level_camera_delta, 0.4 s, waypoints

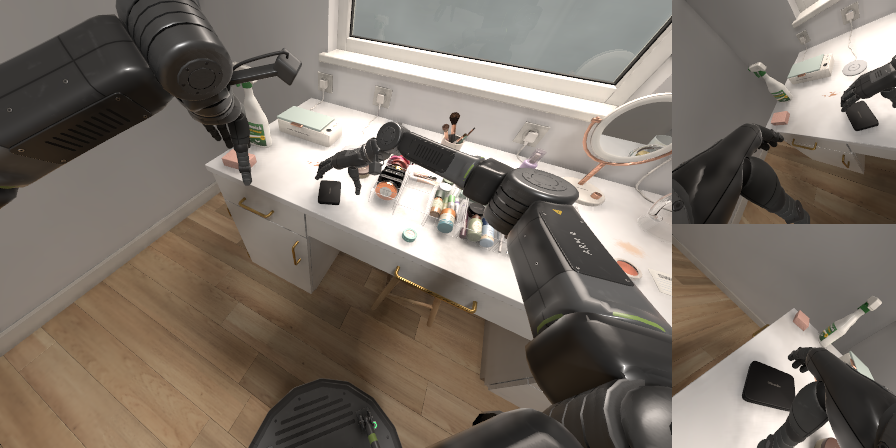R 31 463 549, -13 99 7, -94 -14 32, 96, tips 15 -17 120, 20 117 118, 4 111 122, -13 110 119, -28 109 99. L -159 256 369, 0 100 0, 29 0 -96, 96, tips 15 12 123, 21 -106 124, 4 -106 125, -13 -107 122, -28 -104 102. Camera 507, 4 76 64, 100 -5 0

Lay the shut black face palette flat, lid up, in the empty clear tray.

R499500499493555504500t500498499i500497502m500503499r500504499l500501499 L500500500500500500500
